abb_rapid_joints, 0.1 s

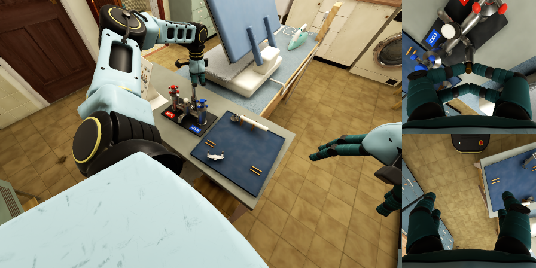R joints 107 22 -87 99 108 -96 -11, 411 -18 332, 0 0 -100, 0 100 0, 112, tips 19 -66 131, 19 66 131, -19 66 131, -19 -66 131. L joints -54 112 28 64 117 -73 -131, 453 582 170, -1 -3 -100, 42 91 -4, 6, tips 19 11 109, 19 -12 109, -19 -4 106, -19 5 107. Torso joints 762. Base. Head 54 53. Camera 97 62 633, 35 48 -81, 81 -59 0
T_ROB_R: MoveAbsJ [107.5,21.5,-87.2,98.9,107.5,-96.4,-11.3], vmax, fine, tool0;
T_ROB_R: g_MoveTo 111.7;
T_ROB_R: Set_thumb [18.6,-65.8,131.2];
T_ROB_R: Set_index [18.6,65.7,131.2];
T_ROB_R: Set_middle [-18.6,65.7,131.2];
T_ROB_R: Set_ring [-18.6,-65.7,131.2];
T_ROB_L: MoveAbsJ [-54.5,112.0,28.4,63.7,116.5,-72.7,-130.7], vmax, fine, tool0;
T_ROB_L: g_MoveTo 6.4;
T_ROB_L: Set_thumb [18.6,11.1,109.4];
T_ROB_L: Set_index [18.6,-11.6,109.5];
T_ROB_L: Set_middle [-18.6,-4.4,106.3];
T_ROB_L: Set_ring [-18.6,5.1,106.6];
Set_torso [762.0];
Set_base [0.0,0.0,0.0];
Set_head [54.0,53.5];

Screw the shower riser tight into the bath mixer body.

T_ROB_L: MoveAbsJ [-54.5,112.0,28.4,63.7,116.5,-72.6,-130.6], vmax, fine, tool0;
T_ROB_L: g_MoveTo 0.0;
T_ROB_L: Set_thumb [18.6,12.1,109.4];
T_ROB_L: Set_index [18.6,-12.6,109.5];
T_ROB_L: Set_middle [-18.6,-8.4,105.9];
T_ROB_L: Set_ring [-18.6,9.2,106.3];
